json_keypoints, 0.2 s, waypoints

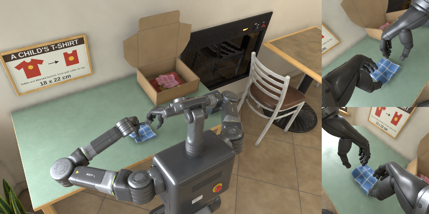R 419 -39 100, -2 25 -97, 93 37 8, 37, tips 15 20 124, 21 73 126, 4 73 125, -12 73 121, -28 75 109. L 419 56 100, -3 -25 -97, -92 38 -7, 37, tips 15 -21 125, 21 -73 126, 4 -73 125, -13 -74 122, -28 -75 109. Base. Camera -363 429 1157, 59 -38 -71, -51 -86 4
{"right": {"points": [421.9, -68.8, 216.6, 392.9, -49.4, 98.2, 446.0, -28.2, 102.6], "thumb": [14.6, 20.5, 124.1], "index": [20.9, 72.8, 125.5], "middle": [4.2, 72.7, 125.2], "ring": [-12.4, 73.3, 121.4], "little": [-27.9, 75.1, 109.4]}, "left": {"points": [422.4, 85.6, 215.7, 393.0, 66.5, 97.5, 445.5, 45.0, 101.5], "thumb": [15.1, -21.1, 124.6], "index": [21.2, -72.9, 125.6], "middle": [3.6, -73.0, 125.1], "ring": [-12.5, -73.6, 121.6], "little": [-28.0, -75.0, 109.1]}, "base": [0.0, 0.0, 0.000]}

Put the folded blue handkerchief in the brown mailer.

{"right": {"points": [419.1, -67.1, 194.5, 390.7, -47.5, 76.0, 444.0, -26.3, 80.7], "thumb": [14.7, 20.2, 124.2], "index": [20.9, 73.5, 125.5], "middle": [4.3, 72.6, 125.2], "ring": [-12.4, 73.4, 121.4], "little": [-27.9, 75.3, 109.4]}, "left": {"points": [419.3, 85.3, 194.3, 390.6, 65.5, 76.0, 443.1, 44.0, 80.6], "thumb": [15.2, -21.2, 124.6], "middle": [3.6, -72.2, 125.1], "ring": [-12.5, -73.7, 121.6], "little": [-27.9, -75.2, 109.1]}, "base": [0.1, 0.0, 0.000]}
